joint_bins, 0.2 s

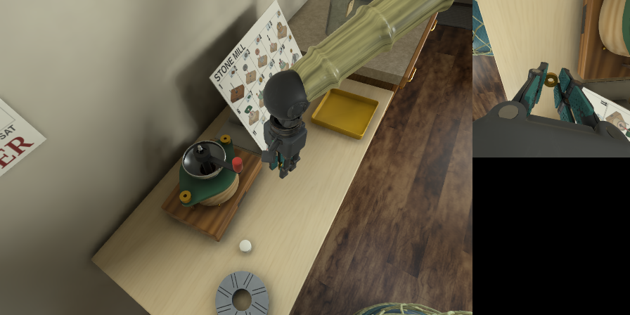R joints 134 32 43 110 -60 -62 -20, 692 -139 118, 1 -1 -100, 97 -24 1, 23. Torso joints 576. Camera 526 183 675, 41 -41 -82, -80 -58 -12

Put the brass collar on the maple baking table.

126 131 116 141 117 143 149 30 128
